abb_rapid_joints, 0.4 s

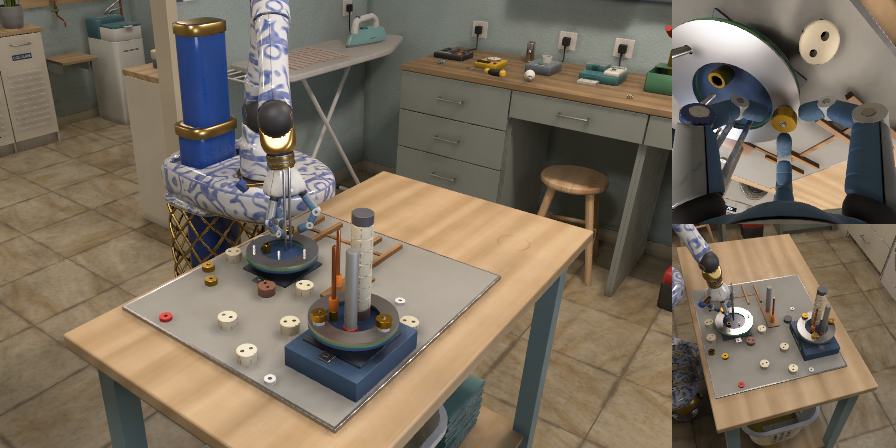R joints 32 14 -12 127 15 32 -150, 359 -248 891, 17 -4 -99, -8 99 -6, 36, tips 0 -27 132, 22 12 132, -22 13 131. Torso joints 486. Base. Camera 1190 -1189 1538, -54 72 -45, 80 60 1
MoveAbsJ [31.9,14.0,-11.7,126.7,14.6,31.7,-150.0], vmax, fine, tool0;
g_MoveTo 35.6;
Set_thumb [0.0,-26.5,132.0];
Set_index [22.4,12.4,132.1];
Set_middle [-21.8,12.8,131.5];
Set_torso [486.1];
Set_base [0.0,0.0,0.0];

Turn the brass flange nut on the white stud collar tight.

MoveAbsJ [32.1,14.0,-11.6,126.8,14.7,31.4,-150.5], vmax, fine, tool0;
g_MoveTo 28.5;
Set_thumb [0.0,-20.0,132.6];
Set_index [18.0,10.4,132.7];
Set_middle [-17.8,10.4,132.6];
